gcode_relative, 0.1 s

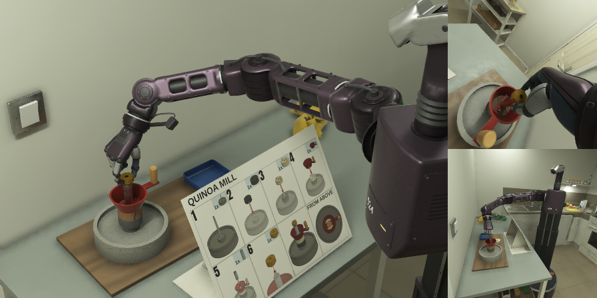R 538 -439 198, 0 0 -100, 78 63 0, 17, tips 14 19 104, 12 60 105, 6 37 54, -8 34 48, -18 34 43. Base. Camera 577 884 1175, -16 -81 -57, -98 19 1

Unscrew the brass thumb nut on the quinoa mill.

G91 G1 X-0.5 Y-0.4 Z-0.2 A-0.1 B0.0 C-8.7 S21.2
M100 (thumb) -0.2 -2.5 0.1
M100 (index) -0.4 2.1 0.1
